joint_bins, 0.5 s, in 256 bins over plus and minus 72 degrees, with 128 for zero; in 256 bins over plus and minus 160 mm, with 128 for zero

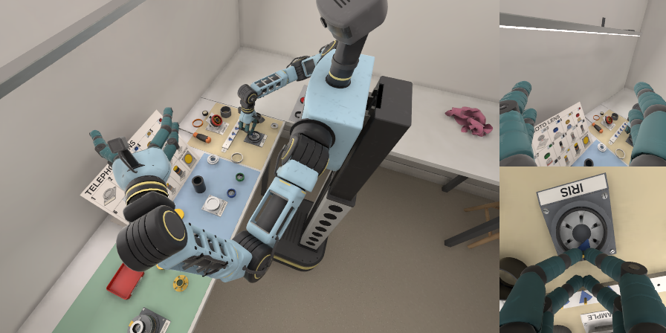R joints 34 41 -61 111 -131 92 162, 385 -148 42, 0 0 -100, 23 97 0, 1, tips 19 -8 131, 19 9 131, -19 6 131, -19 -7 131. L joints 18 60 53 103 120 -89 72, 378 412 603, 69 -72 -7, -72 -69 6, 112, tips 19 66 131, 19 -66 131, -19 -66 131, -19 66 131. Torso joints 785. Base. Camera 70 616 937, 21 -52 -83, -93 -37 0

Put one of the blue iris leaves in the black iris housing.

127 128 127 128 127 126 127 0 128 128 128 128 128 128 128 128 128 128 128 128 128 128 128 128 128 128 128 255 128 128 128 128 128 128 128 128 128 128 128 128 128 128 128 128
